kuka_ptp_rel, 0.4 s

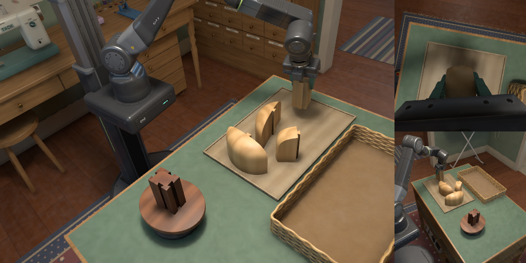R joints -28 55 60 21 58 -81, 633 311 145, -2 33 -94, 99 15 3, 52. Torso joints 504. Base. Camera 1012 -601 840, -53 51 -67, 77 62 -14

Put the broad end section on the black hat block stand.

PTP_REL {A1 6.06, A2 -5.44, A3 3.59, A4 -3.80, A5 -2.98, A6 8.15}
GRIP(41.8)
